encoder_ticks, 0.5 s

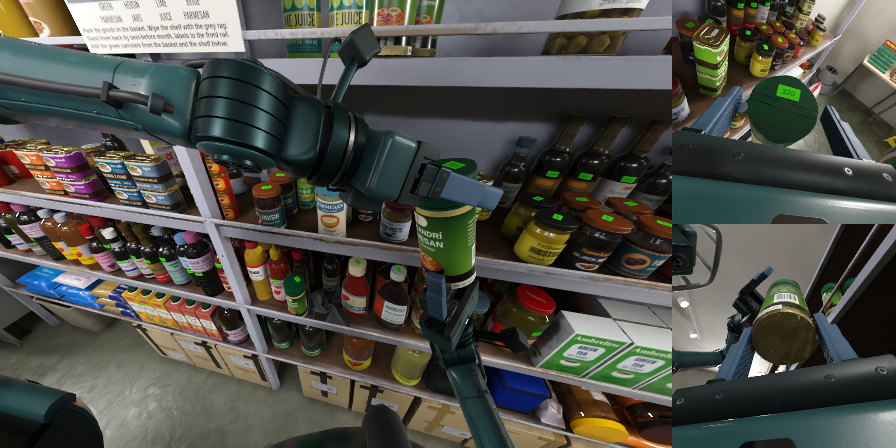R joints 1 5 -17 106 -11 69 -137, 359 -97 1219, 2 29 96, 83 -53 14, 65. L joints 132 39 -102 130 71 -22 -111, 362 -65 1334, 38 -86 -35, -87 -46 17, 90. Torso joints 494. Base. Head 10 35. Camera 116 15 1439, 81 14 -57, 17 -98 0
2061,2107,1849,3252,1920,2832,486,65,3555,2493,883,3529,2851,1797,790,90,494,0,0,2048,2162,2446

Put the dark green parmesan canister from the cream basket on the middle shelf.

2062,2106,1849,3253,1921,2831,486,60,3556,2493,884,3529,2850,1795,792,56,494,0,0,2048,2162,2447
